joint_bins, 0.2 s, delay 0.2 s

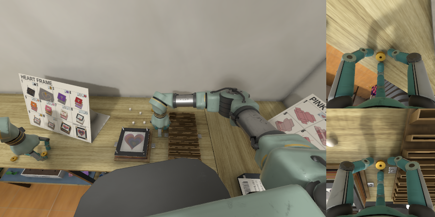R joints 67 20 -93 88 -140 93 -5, 486 -65 18, 0 0 -100, -68 -74 0, 38, tips 0 -27 146, 23 14 147, -23 13 146. L joints 37 60 -43 72 -142 97 -54, 456 537 17, 0 0 -100, 89 -46 0, 38, tips 0 27 147, 23 -14 147, -24 -13 147. Torso joints 387. Base. Camera 102 -11 668, 63 -11 -76, -17 -98 0

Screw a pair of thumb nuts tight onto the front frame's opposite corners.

128 128 128 128 128 128 127 68 128 128 128 128 128 128 128 128 128 128 128 128 128 128 128 128 67 128 128 128 128 128 128 128 128 128 128 128 128 128
